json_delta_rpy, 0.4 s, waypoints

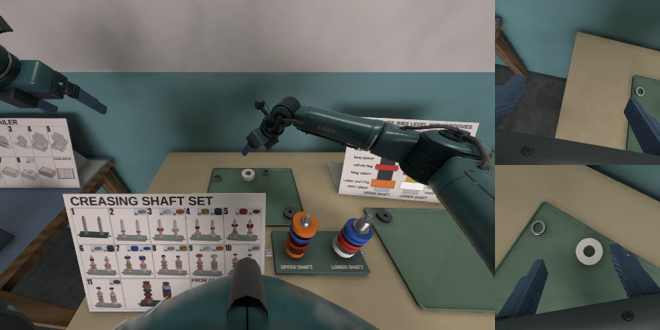R 612 -19 1004, 40 39 -83, 69 -72 0, 70. L 502 409 1197, 61 0 -79, 0 -100 0, 110. Base. Head 0 41. Camera 113 0 1359, 75 0 -66, 0 -100 0

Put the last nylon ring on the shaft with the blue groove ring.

{"right": {"position": {"x": 34.6, "y": 15.4, "z": -125.9}, "rotation": {"roll": 1.0, "pitch": -1.5, "yaw": -14.4}}, "left": {"position": {"x": 0.0, "y": 0.0, "z": -0.1}}}
